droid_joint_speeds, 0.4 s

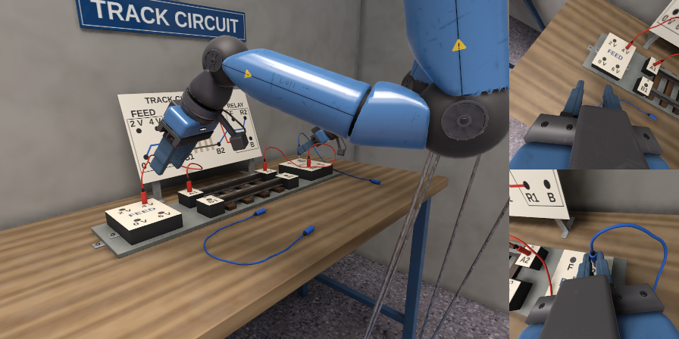R joints 25 20 56 55 -45 -74, 673 -344 95, 78 29 -56, 34 -94 0, 12. L joints 20 -18 129 0 -71 0, 434 344 209, 61 22 -76, 34 -94 0, 38. Torso joints 794. Base. Camera -102 607 342, 72 -65 -26, -68 -74 -4

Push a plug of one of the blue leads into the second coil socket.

[-0.01, 0.06, -0.21, 0.13, 0.09, -0.17, 1.00, 0.00, 0.00, 0.00, 0.00, 0.00, 0.00, 0.60, 0.000, 0.000, 0.000, 0.000]
